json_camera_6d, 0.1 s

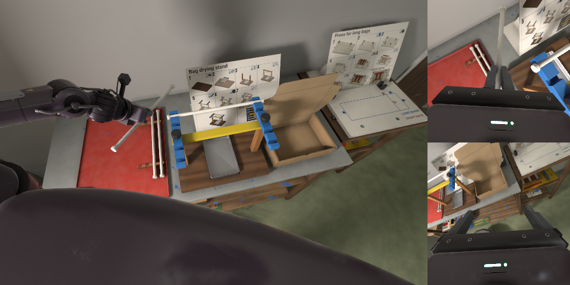R 580 170 365, -21 -33 92, 96 9 25, 110. L -241 -108 700, 23 -8 97, 92 35 -19, 11. Base. Head 17 60. Camera 806, 0 -50 -87
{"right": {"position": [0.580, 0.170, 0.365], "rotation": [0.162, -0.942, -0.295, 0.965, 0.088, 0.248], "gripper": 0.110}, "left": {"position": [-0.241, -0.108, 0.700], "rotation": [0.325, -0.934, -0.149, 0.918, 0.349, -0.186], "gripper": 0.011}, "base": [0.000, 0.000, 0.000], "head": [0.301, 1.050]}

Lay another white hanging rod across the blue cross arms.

{"right": {"position": [0.580, 0.170, 0.365], "rotation": [0.161, -0.942, -0.296, 0.965, 0.088, 0.248], "gripper": 0.110}, "left": {"position": [-0.198, -0.128, 0.661], "rotation": [0.450, -0.877, -0.171, 0.831, 0.481, -0.280], "gripper": 0.000}, "base": [0.000, 0.000, 0.000], "head": [0.300, 1.050]}
